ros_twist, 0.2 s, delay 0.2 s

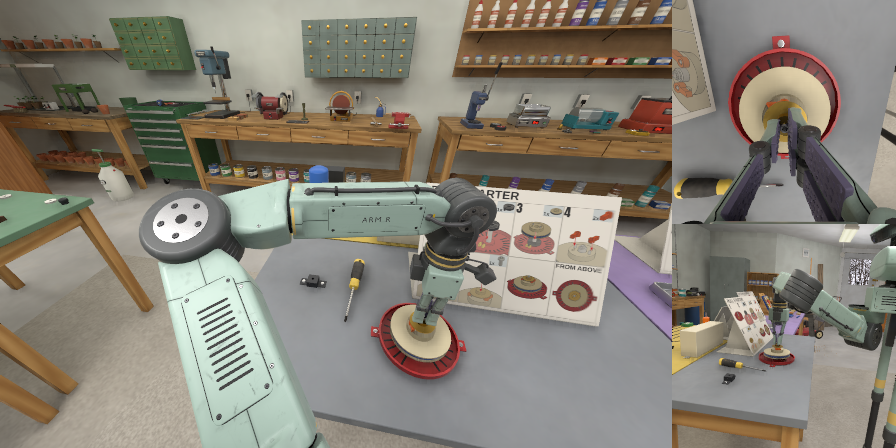R 582 -73 93, 0 0 -100, -100 -3 0, 8. Base. Camera 242 23 510, 80 22 -55, 26 -97 0

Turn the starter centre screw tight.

twist: {linear: {x: 0.002, y: 0.000, z: -0.002}, angular: {x: 0.00, y: -0.01, z: -1.08}}
gripper: {position: 0.005}
cmd_vel: {linear: {x: 0.000, y: 0.000}, angular: {z: 0.00}}
